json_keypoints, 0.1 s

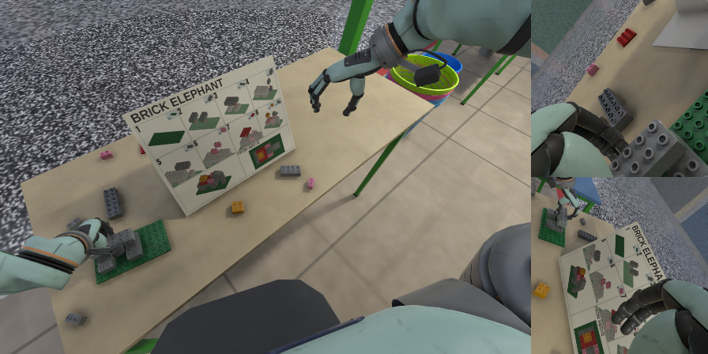R 419 -260 314, 0 0 -100, 51 86 0, 44, tips 12 11 104, 18 67 105, 3 67 105. L 385 267 59, -1 0 -100, -98 -19 1, 26, tips 13 -19 104, 17 -57 105, 4 -58 105. Base. Camera 115 -23 604, 53 -19 -83, -29 -96 3
{"right": {"points": [418.9, -259.4, 433.5, 402.7, -287.3, 313.6, 435.1, -232.3, 313.4], "thumb": [12.4, 10.7, 104.4], "index": [18.0, 67.5, 104.9], "middle": [3.2, 66.9, 104.7]}, "left": {"points": [385.7, 267.1, 178.7, 362.6, 262.6, 58.8, 407.5, 271.3, 58.5], "thumb": [13.0, -19.2, 104.3], "index": [17.2, -57.4, 105.1], "middle": [3.8, -57.7, 105.0]}, "base": [0.0, 0.0, 0.000]}

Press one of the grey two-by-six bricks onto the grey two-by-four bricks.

{"right": {"points": [418.6, -259.4, 433.6, 402.4, -287.4, 313.7, 434.9, -232.2, 313.5], "thumb": [12.5, 10.4, 104.4], "index": [18.0, 67.7, 104.9]}, "left": {"points": [385.9, 269.0, 174.8, 371.1, 264.1, 54.9, 401.4, 269.8, 54.8], "thumb": [15.1, -45.4, 95.4], "index": [16.8, -40.8, 100.0], "middle": [4.1, -48.1, 101.4]}, "base": [0.1, -0.1, 0.000]}
